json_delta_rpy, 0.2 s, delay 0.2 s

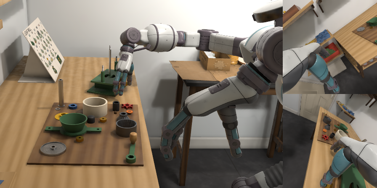R 707 -396 44, 0 0 -100, 34 94 0, 119, tips 22 -14 152, 30 130 153, 6 131 155. L 546 602 289, 0 0 -100, -100 0 0, 119, tips 21 13 152, 30 -130 154, 6 -130 154. Base. Camera 714 1248 665, -5 -93 -37, -100 4 5

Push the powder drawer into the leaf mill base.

{"right": {"position": {"x": 4.4, "y": -1.0, "z": 0.8}}}
